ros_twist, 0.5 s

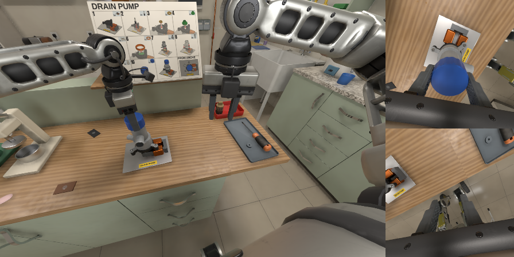R 353 -196 252, 0 0 -100, -41 -91 0, 40. L 496 43 184, 0 0 -100, -100 -8 0, 58. Base. Head -20 44. Camera 117 -28 468, 68 -25 -69, -34 -94 0

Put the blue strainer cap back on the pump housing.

right_twist: {linear: {x: 0.000, y: 0.000, z: 0.000}, angular: {x: 0.00, y: 0.00, z: 0.00}}
right_gripper: {position: 0.040}
left_twist: {linear: {x: 0.000, y: 0.000, z: -0.019}, angular: {x: 0.00, y: 0.00, z: 0.00}}
left_gripper: {position: 0.048}
cmd_vel: {linear: {x: 0.000, y: 0.000}, angular: {z: 0.000}}
head: {pan: 0.00, tilt: 0.00}
